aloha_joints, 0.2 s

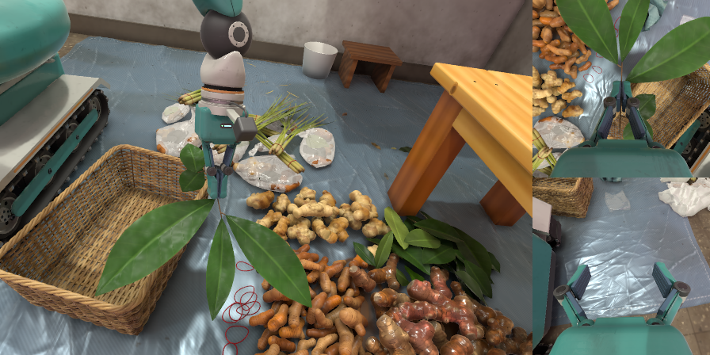R joints 8 68 107 86 31 0, 466 -11 206, 11 78 -62, 99 -10 5, 96. L joints 78 40 99 47 24 79, 237 622 231, 36 2 -93, 35 -93 12, 1. Torso joints 27. Camera 609 650 587, -75 10 -65, 1 99 14
[1.366, 0.706, 1.734, 0.813, 0.411, 1.382, 0.01, 0.143, 1.188, 1.866, 1.502, 0.538, 0.001, 1.00, 0.027]

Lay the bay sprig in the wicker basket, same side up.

[1.399, 0.707, 1.719, 0.707, 0.531, 1.332, 0.01, 0.143, 1.188, 1.867, 1.502, 0.538, 0.001, 1.00, 0.027]
